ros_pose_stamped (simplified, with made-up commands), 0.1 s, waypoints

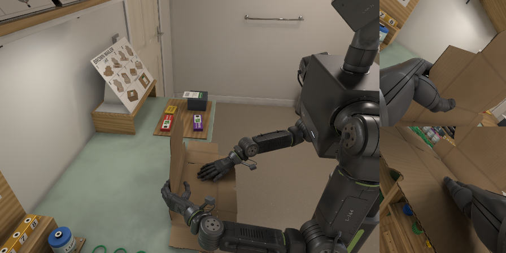R 394 -65 811, 29 16 -94, 81 48 33, 27, tips 47 87 62, 23 122 80, 4 132 82, -15 124 79, -34 104 69. L 525 127 985, 15 -98 -9, -98 -15 -10, 40, tips 13 -13 104, 18 -65 105, 3 -65 105, -10 -66 102, -24 -68 92. Base. Camera 405 683 1599, 11 -82 -56, -99 -13 -1
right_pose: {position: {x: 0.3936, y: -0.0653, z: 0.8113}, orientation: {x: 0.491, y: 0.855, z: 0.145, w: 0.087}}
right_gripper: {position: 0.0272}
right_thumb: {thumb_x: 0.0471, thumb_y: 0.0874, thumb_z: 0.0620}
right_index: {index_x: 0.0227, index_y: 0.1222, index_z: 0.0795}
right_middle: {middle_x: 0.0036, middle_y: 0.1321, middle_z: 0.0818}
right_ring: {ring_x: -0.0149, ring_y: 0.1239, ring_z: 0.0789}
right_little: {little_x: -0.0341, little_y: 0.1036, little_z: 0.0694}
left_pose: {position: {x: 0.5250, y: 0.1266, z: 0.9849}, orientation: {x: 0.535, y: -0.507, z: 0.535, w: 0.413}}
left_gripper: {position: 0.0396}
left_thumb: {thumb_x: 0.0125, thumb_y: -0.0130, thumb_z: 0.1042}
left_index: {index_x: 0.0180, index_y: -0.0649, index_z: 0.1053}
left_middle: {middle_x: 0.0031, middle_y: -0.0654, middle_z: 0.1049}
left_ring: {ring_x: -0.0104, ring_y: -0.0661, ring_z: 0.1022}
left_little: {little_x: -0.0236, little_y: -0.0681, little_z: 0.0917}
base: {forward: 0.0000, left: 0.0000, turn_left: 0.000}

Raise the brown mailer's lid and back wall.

right_pose: {position: {x: 0.3939, y: -0.0653, z: 0.8043}, orientation: {x: 0.492, y: 0.858, z: 0.130, w: 0.074}}
right_gripper: {position: 0.0108}
right_thumb: {thumb_x: 0.0471, thumb_y: 0.0874, thumb_z: 0.0619}
right_index: {index_x: 0.0220, index_y: 0.1178, index_z: 0.0848}
right_middle: {middle_x: 0.0036, middle_y: 0.1195, middle_z: 0.0956}
right_ring: {ring_x: -0.0150, ring_y: 0.1136, ring_z: 0.0894}
right_little: {little_x: -0.0333, little_y: 0.1031, little_z: 0.0714}
left_pose: {position: {x: 0.4636, y: 0.1276, z: 0.9660}, orientation: {x: 0.461, y: -0.576, z: 0.599, w: 0.310}}
left_gripper: {position: 0.0387}
left_thumb: {thumb_x: 0.0126, thumb_y: -0.0128, thumb_z: 0.1042}
left_index: {index_x: 0.0179, index_y: -0.0606, index_z: 0.1052}
left_ring: {ring_x: -0.0104, ring_y: -0.0660, ring_z: 0.1022}
base: {forward: 0.0001, left: 0.0004, turn_left: -0.001}
